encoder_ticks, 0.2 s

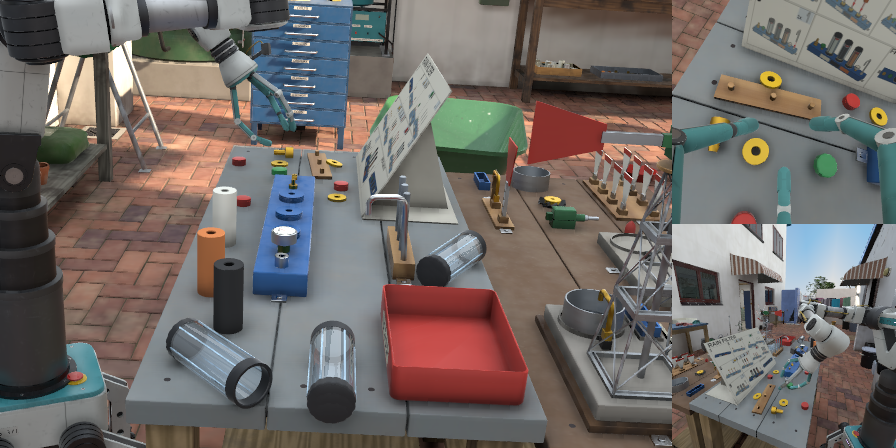R joints 103 3 -99 92 -117 99 33, 584 67 87, 53 -30 -79, -56 -83 -6, 64, tips 0 -38 199, 34 19 200, -33 19 199. Torso joints 277. Base. Camera -60 -1663 574, 39 85 -36, 92 -40 6
3217,2081,917,3090,718,3172,2421,64,0,-38,199,34,19,200,-33,19,199,277,0,0,2048

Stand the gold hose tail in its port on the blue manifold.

3224,1967,871,2969,706,3142,2185,64,0,-39,199,33,19,200,-33,20,199,277,0,0,2048
